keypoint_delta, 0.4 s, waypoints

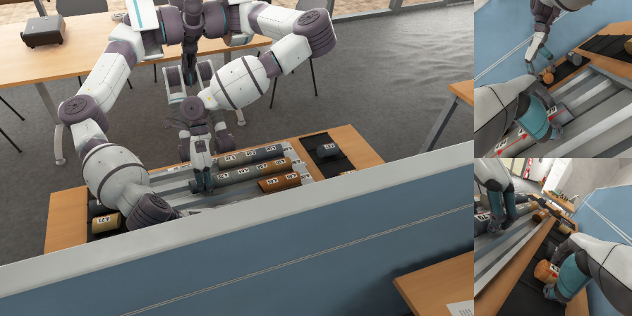R -90 837 502, 10 99 3, 94 -11 32, 48, tips 21 24 153, 30 93 155, 6 92 154. L -129 837 718, 2 100 -10, -27 10 96, 41, tips 22 -26 153, 29 -88 155, 5 -88 154. Base. Camera 873, -1 71 71, 100 1 0

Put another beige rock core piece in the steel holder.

R500502500504500501496501499t500503500i500497500m500497500 L500501500505498486497501514t500484497i501509498m501506498 B500500500
